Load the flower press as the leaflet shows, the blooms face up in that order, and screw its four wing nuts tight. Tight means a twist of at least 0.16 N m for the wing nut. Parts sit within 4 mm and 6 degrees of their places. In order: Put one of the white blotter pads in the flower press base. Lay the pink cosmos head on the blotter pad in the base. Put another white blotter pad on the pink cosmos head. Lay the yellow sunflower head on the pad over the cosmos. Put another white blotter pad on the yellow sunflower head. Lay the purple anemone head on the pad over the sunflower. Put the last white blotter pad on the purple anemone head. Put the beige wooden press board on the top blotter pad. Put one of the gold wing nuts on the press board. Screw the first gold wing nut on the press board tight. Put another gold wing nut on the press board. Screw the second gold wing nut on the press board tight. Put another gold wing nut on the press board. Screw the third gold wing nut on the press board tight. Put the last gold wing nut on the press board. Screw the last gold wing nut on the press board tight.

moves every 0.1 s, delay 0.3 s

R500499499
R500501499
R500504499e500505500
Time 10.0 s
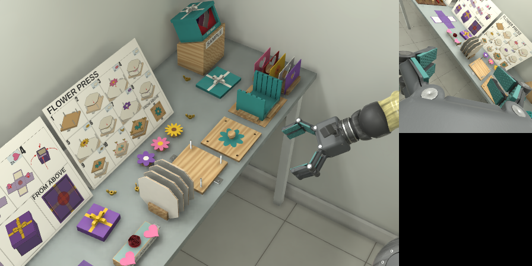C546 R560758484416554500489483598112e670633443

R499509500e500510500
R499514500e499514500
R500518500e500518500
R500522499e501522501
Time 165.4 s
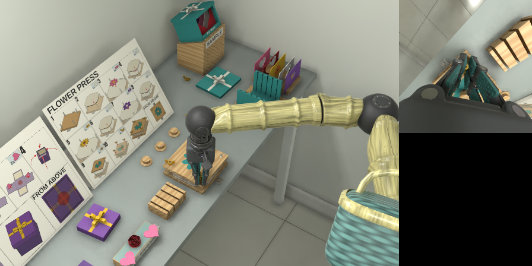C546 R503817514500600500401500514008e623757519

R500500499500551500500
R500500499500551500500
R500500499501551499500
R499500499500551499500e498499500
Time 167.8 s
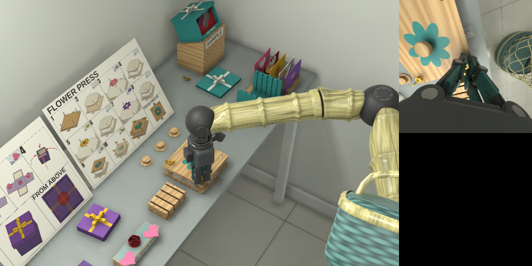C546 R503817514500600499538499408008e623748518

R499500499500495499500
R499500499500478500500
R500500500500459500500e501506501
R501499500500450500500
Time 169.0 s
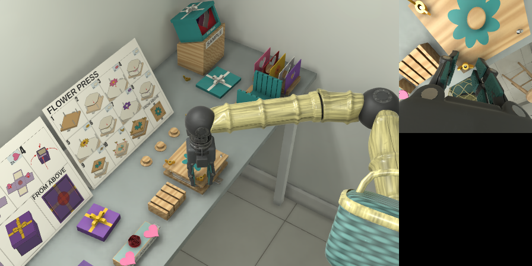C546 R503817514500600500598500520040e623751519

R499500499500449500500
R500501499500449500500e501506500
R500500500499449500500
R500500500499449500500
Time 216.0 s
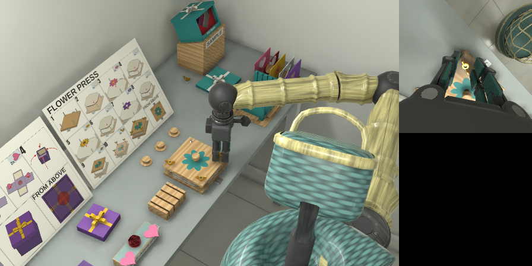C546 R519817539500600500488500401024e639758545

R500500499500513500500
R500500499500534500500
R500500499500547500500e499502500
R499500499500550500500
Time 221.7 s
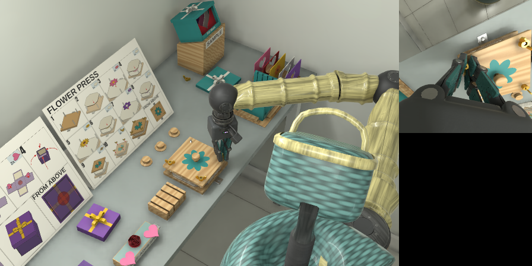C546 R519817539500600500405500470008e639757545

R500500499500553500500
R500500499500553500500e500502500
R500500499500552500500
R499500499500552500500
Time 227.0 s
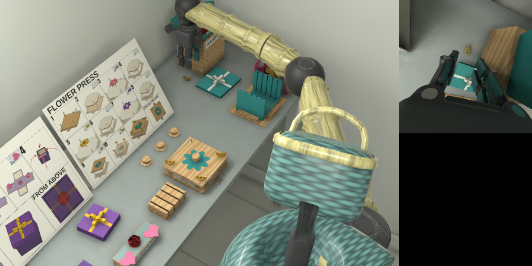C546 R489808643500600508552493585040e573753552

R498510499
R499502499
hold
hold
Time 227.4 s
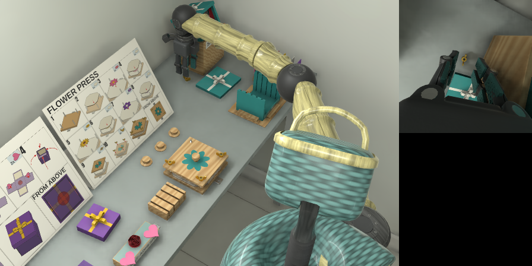C546 R488818644500600510552492585040e572757552

hold
hold
R501507500
R502516500500501500500
R501520500
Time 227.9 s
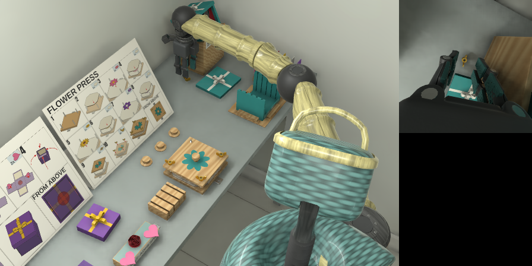C546 R488818644500599510552491585040e572758552

R500518500
R500514499
R500510499
R500505499
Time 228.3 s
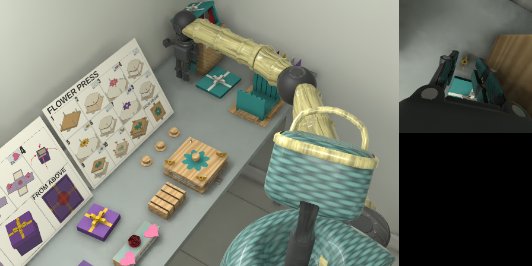C546 R489824645500599510552492585040e573760553

hold
hold
R500500500500500500460
hold
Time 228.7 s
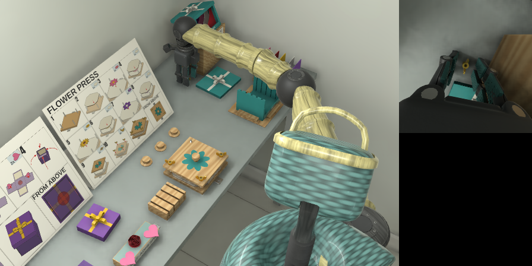C546 R489829644500599510552492585040e573763553

hold
hold
hold
hold
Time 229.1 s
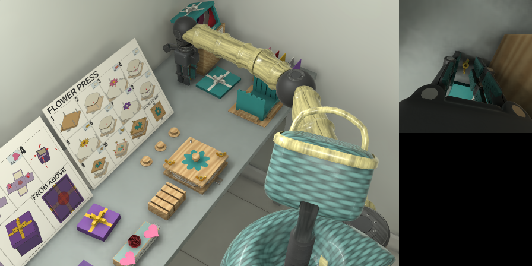C546 R489829644500600510552492585019e573763553

R499492499
R499480499
R500464499
R501452499
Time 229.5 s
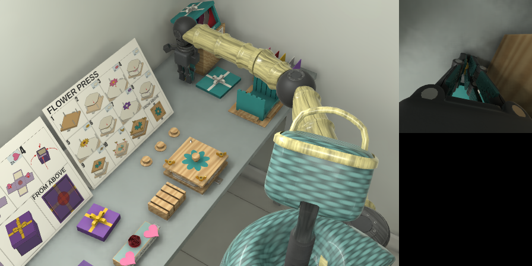C546 R489829644500600510552492585008e573763553

R507451491499500500500
R517458477497500500500e537483501
R529472463496500500500
R538488452494500500500
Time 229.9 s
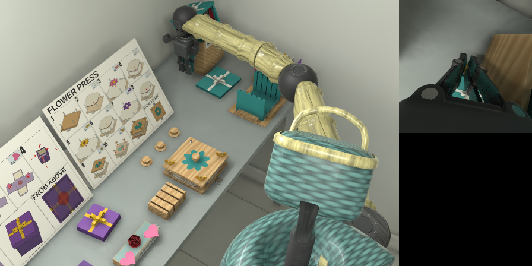C546 R489815644500599510552491585008e573756552

R538498445493493500500
R530501442493480499500
R518500446495466498500
R505500454496456498500e525506496
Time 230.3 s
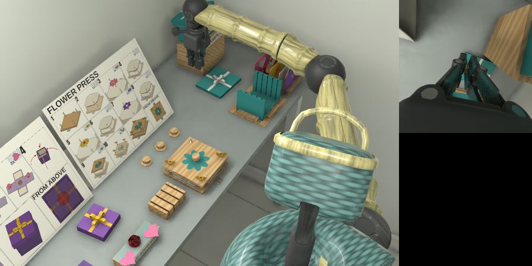C546 R500803630500600507552494585008e596750553

R496501461497451499500
R492502466498449499500
R491501468499448500500
R490500468499448500500
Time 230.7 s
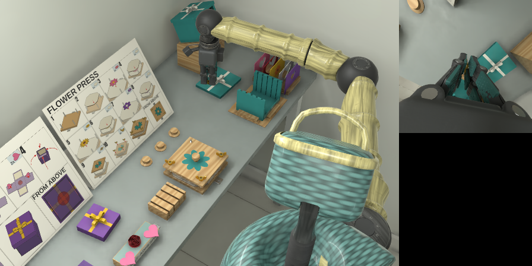C546 R509802608500600502510498600008e615751551

R490499469499449500500e501503500
R490500469499450500500e501503500
R490500469499449500500e501503500
R490499469499449500500e500502500
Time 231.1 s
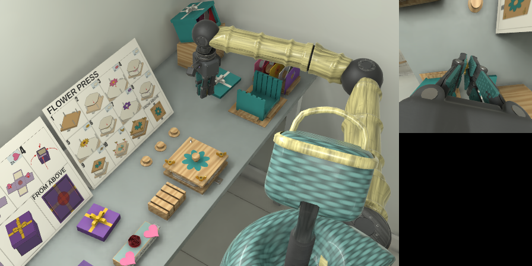C546 R506803594500600501438499578008e618751551

R490500469500449499500e497503501
R491500470500450499500
R491500470499450500500
R490500469499449500500
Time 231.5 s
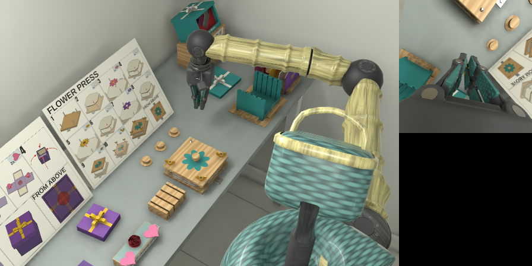C546 R502803581500600500401500513008e618752551

R490500469499449500500e496502501
R490502469499449500500e493506502
R491509473497455499500e493507502
R493518479494465499500e491508502
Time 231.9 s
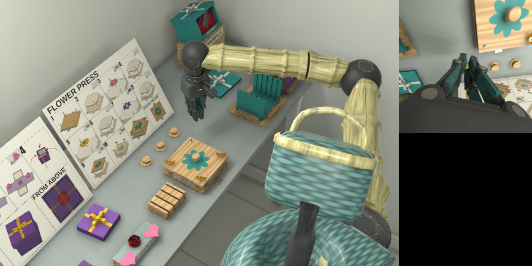C546 R498803568500600500419500441008e617752551

R496523487493477498500e493512502
R498520495494490498500e493511502
R499514499496498499500
hold
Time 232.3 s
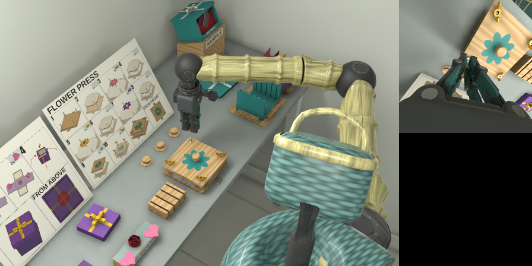C546 R494808555502600495476496403008e613756552

hold
hold
hold
hold
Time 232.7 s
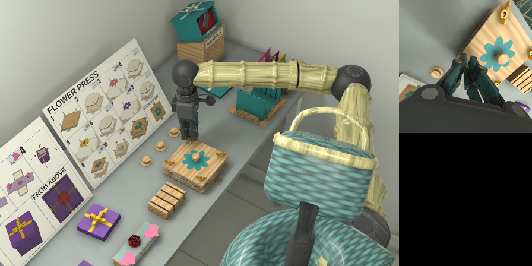C546 R494813555504599490481491402008e612758552

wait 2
R500502499500500499500
R501504499
R501504500
R501503500
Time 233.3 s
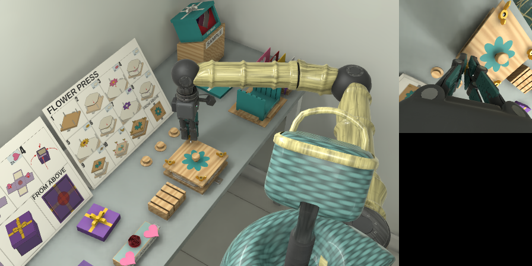C546 R494813555504599491480491402008e612758552

R500502500
R500502499
R500502499
R500502499
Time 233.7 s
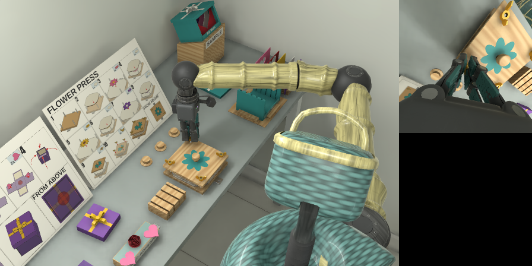C546 R495815555505599490480492402008e612759552

R500503500
hold
hold
R500504500500506500500
R500504500500515500500
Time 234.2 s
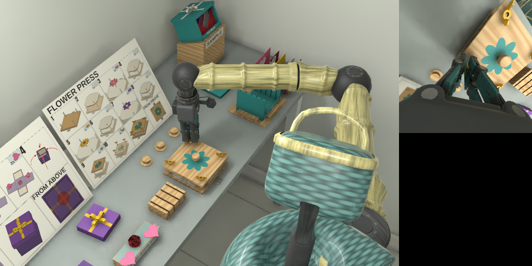C546 R495815555504599491480492402008e612759552

R500503500500530500500
R500503500499544500500e510503498
R501503500500551500500
R501503500500552500500
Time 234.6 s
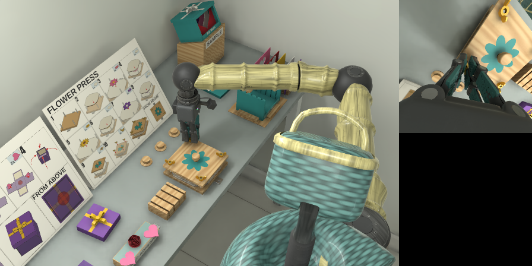C546 R495816555503600491471492405008e613759552

R500503499500551500500e510500499
R500503499500551500500
R500503499500551500500
R500503499500550500500e508500498
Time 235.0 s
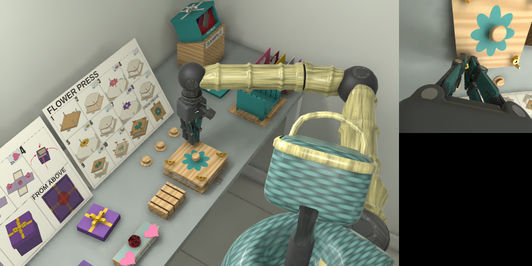C546 R495816555496600491411492454008e618758551

R500503499500549500500
R500503499500549501500e505501499
R500503499500549500500
R500503499500549500500e500498500
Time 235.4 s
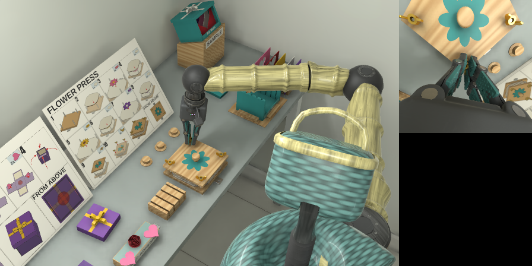C546 R495816555491600496402492518008e620757551

R499503499500549500500
R499503499500549500500e496499501
R499503499501549500500
R499503499501549500500e492499502
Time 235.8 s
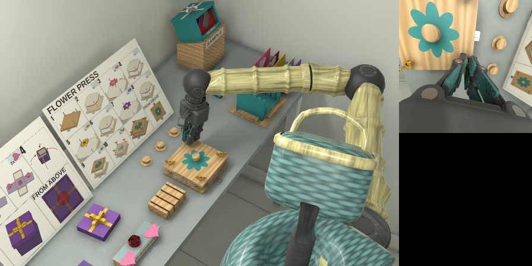C546 R495816555491600503438492578008e621756550

R499503499501549500500
R499503499501550500500e491500502
R499503499501551500500
R499503499501551500500e490500502
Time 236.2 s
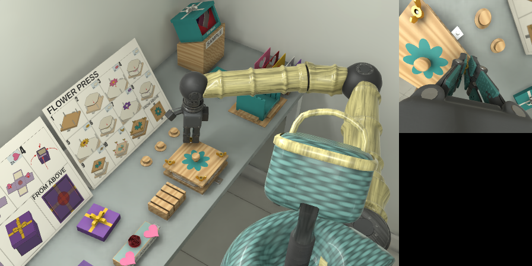C546 R495816554495600509506492599008e618755551

R499503500501551500500
R499503500501552500500e490502502
R499503500501552500500
R499503500501553500500
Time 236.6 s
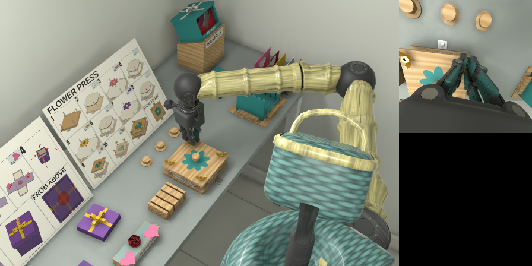C546 R495816554502599510572492569008e613754552

R499503500501554499500e494501501
R499503500501554499500
R499503500501553499500e496504501
R500503500501553499500
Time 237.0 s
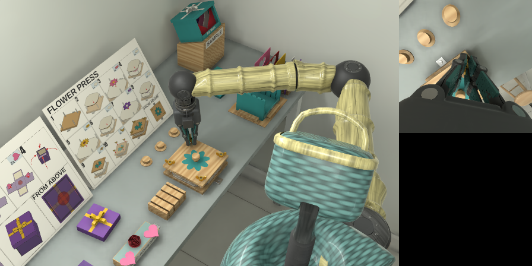C546 R495816554508600505600492499008e610754552

R500503500501553499500
R500503500501547499500e500502500
R500503500500527499500
R500503500500509499500
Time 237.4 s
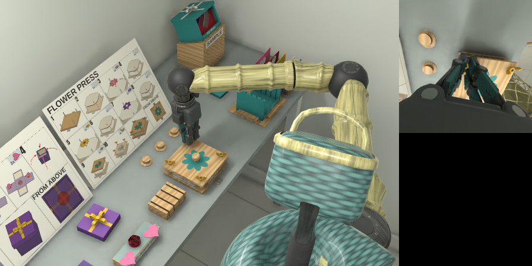C546 R494816555510600497569491428008e609755552

hold
hold
R499502500500500499532
hold
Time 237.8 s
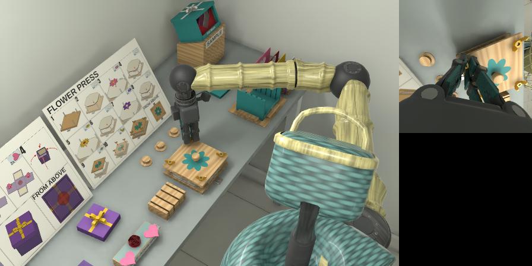C546 R495816555508600494532492406008e610755552

R499501500500499499500
R500499500500495500500
R500498499500477500500
R500499499500457500500
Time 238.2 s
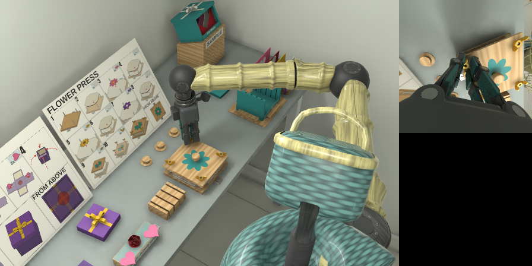C546 R494816555508599494532492406024e610755552

R499500499500448501500e500501500
R500500499499447501500
R501500499500447501500e502504500
R500500499500447501500
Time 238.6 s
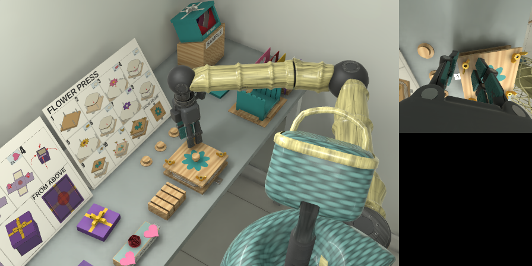C546 R494816555510599497562492422040e609754552

R500500499499447501500
R500500499499448501500e507501498
R500499499499448501500
R501500499499449500500e507505499
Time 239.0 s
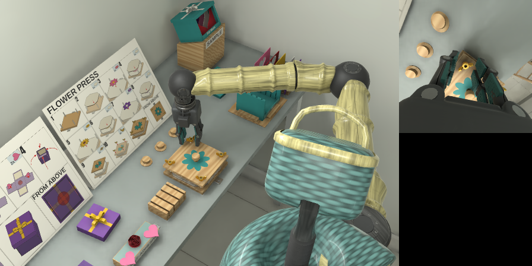C546 R494816555508600504599493490040e610755552

R500498500499449500500
R500500499499450500500
R501500500499451500500e506504499
R500500501498451500500
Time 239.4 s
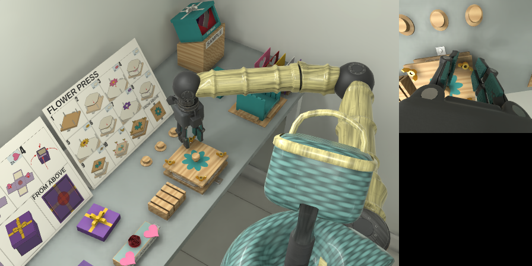C546 R495816554502600507572494570040e614756552

R500501500498451500500
R500500500499451500500
R500499500499451499500e501504500
R500500500499451499500
